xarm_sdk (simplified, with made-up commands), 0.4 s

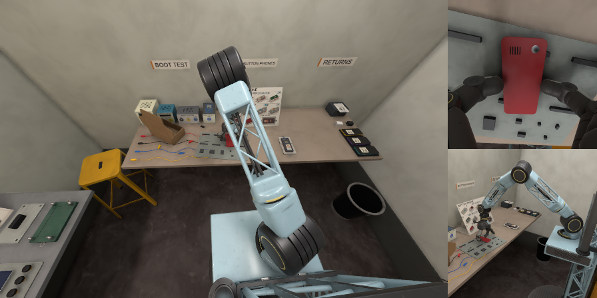R 733 86 819, 0 -1 -100, -2 -100 1, 51, tips 0 -38 160, 30 125 156, 0 36 162, -30 124 158. Camera 15 196 1639, 61 -6 -79, -9 -100 0
arm.set_servo_cartesian([732.7, 85.7, 818.8, 179.6, 0.0, -1.3])
arm.set_gripper_position(282)
arm.move_thumb(0.0, -38.3, 160.3)
arm.move_index(30.3, 125.1, 156.4)
arm.move_middle(0.0, 35.6, 162.2)
arm.move_ring(-30.3, 123.5, 158.1)

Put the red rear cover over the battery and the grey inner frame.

arm.set_servo_cartesian([732.8, 85.9, 819.5, 179.6, -0.1, -1.3])
arm.set_gripper_position(251)
arm.move_thumb(0.0, -35.3, 158.3)
arm.move_index(30.3, 117.6, 162.9)
arm.move_middle(0.0, 32.6, 161.2)
arm.move_ring(-30.3, 119.6, 161.5)
